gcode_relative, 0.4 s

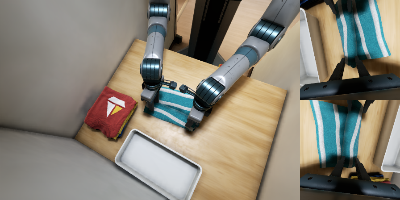R 588 -166 64, 21 0 -98, 97 -15 21, 41. L 615 21 65, 20 -8 -98, -97 15 -21, 41. Camera 789 -23 812, -27 -21 -94, -31 94 -12

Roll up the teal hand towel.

T1 G91 G1 X3.7 Y-0.5 Z1.3 A0.3 B2.5 C0.0 S40.7
T2 G91 G1 X2.7 Y-0.9 Z0.8 A0.5 B2.3 C-0.1 S40.9
